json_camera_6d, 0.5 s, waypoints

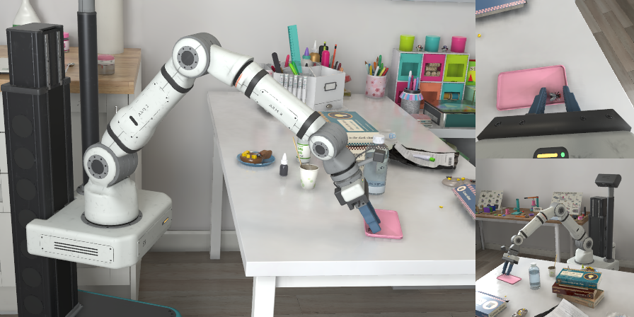R 316 150 1580, 51 84 20, -17 32 -93, 33. Base. Camera 662, 4 -95 -32
{"arm": {"position": [0.316, 0.150, 1.580], "rotation": [0.847, -0.440, -0.299, -0.166, 0.316, -0.934], "gripper": 0.033}, "base": [0.000, 0.000, 0.000]}

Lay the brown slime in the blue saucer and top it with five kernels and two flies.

{"arm": {"position": [0.315, 0.148, 1.580], "rotation": [0.847, -0.439, -0.299, -0.165, 0.316, -0.934], "gripper": 0.019}, "base": [0.000, 0.000, 0.000]}
